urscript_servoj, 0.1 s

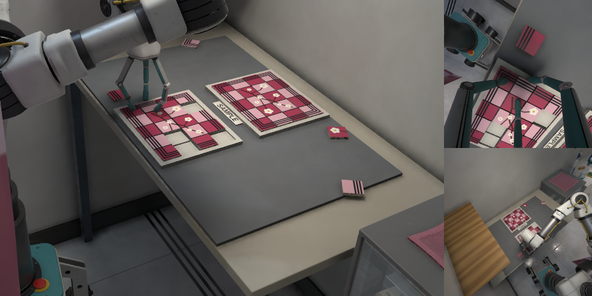R joints 123 9 -107 124 102 -68 98, 419 110 36, 0 -1 -100, 98 20 0, 56, tips 0 -33 200, 31 17 200, -31 18 199. Torso joints 215. Base. Camera 87 -1282 922, 30 76 -58, 94 -33 6
servoj([2.1399, 0.1533, -1.8662, 2.1616, 1.7838, -1.1834, 1.7058])
rq_move(173)
set_thumb([0.000, -0.033, 0.200])
set_index([0.031, 0.017, 0.200])
set_middle([-0.031, 0.018, 0.199])
set_torso([0.215])
set_base([0.000, 0.000, 0.0000])

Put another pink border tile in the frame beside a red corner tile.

servoj([2.1328, 0.1496, -1.8370, 2.1159, 1.8546, -1.2153, 1.6532])
rq_move(127)
set_thumb([0.000, -0.051, 0.200])
set_index([0.044, 0.025, 0.200])
set_middle([-0.044, 0.026, 0.199])
set_base([0.000, 0.000, 0.0004])
